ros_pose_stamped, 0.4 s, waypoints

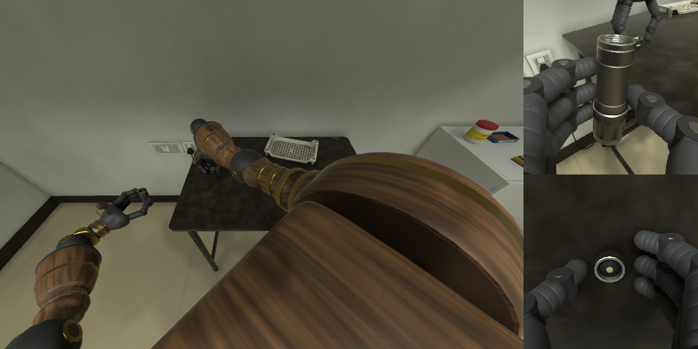R 728 -331 26, 0 1 -100, 88 47 0, 41, tips 0 -30 145, 23 29 147, 0 29 147, -23 29 147. L 725 -25 85, 23 -97 -10, -96 -21 -18, 21, tips 0 21 144, 23 -18 146, 0 -18 146, -23 -20 146. Camera 106 -56 671, 47 -48 -74, -71 -70 0
right_pose: {position: {x: 0.7285, y: -0.3307, z: 0.0256}, orientation: {x: -0.514, y: -0.858, z: -0.002, w: 0.002}}
right_gripper: {position: 0.0411}
right_thumb: {thumb_x: 0.0000, thumb_y: -0.0301, thumb_z: 0.1449}
right_index: {index_x: 0.0230, index_y: 0.0286, index_z: 0.1468}
right_middle: {middle_x: 0.0000, middle_y: 0.0286, middle_z: 0.1466}
right_ring: {ring_x: -0.0230, ring_y: 0.0287, ring_z: 0.1467}
left_pose: {position: {x: 0.7246, y: -0.0250, z: 0.0846}, orientation: {x: 0.536, y: -0.512, z: 0.563, w: 0.366}}
left_gripper: {position: 0.0212}
left_thumb: {thumb_x: 0.0000, thumb_y: 0.0206, thumb_z: 0.1442}
left_index: {index_x: 0.0230, index_y: -0.0182, index_z: 0.1463}
left_middle: {middle_x: 0.0000, middle_y: -0.0182, middle_z: 0.1462}
left_ring: {ring_x: -0.0230, ring_y: -0.0195, ring_z: 0.1464}

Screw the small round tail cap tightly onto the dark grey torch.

right_pose: {position: {x: 0.7286, y: -0.3307, z: 0.0231}, orientation: {x: -0.514, y: -0.858, z: -0.003, w: 0.001}}
right_gripper: {position: 0.0399}
right_thumb: {thumb_x: 0.0000, thumb_y: -0.0279, thumb_z: 0.1449}
right_index: {index_x: 0.0230, index_y: 0.0263, index_z: 0.1469}
right_middle: {middle_x: 0.0000, middle_y: 0.0263, middle_z: 0.1466}
right_ring: {ring_x: -0.0230, ring_y: 0.0264, ring_z: 0.1467}
left_pose: {position: {x: 0.7249, y: -0.0249, z: 0.0850}, orientation: {x: 0.536, y: -0.512, z: 0.563, w: 0.366}}
left_gripper: {position: 0.0066}
left_thumb: {thumb_x: 0.0000, thumb_y: -0.0106, thumb_z: 0.1280}
left_index: {index_x: 0.0230, index_y: 0.0002, index_z: 0.1393}
left_middle: {middle_x: 0.0000, middle_y: -0.0010, middle_z: 0.1393}
left_ring: {ring_x: -0.0230, ring_y: -0.0012, ring_z: 0.1399}
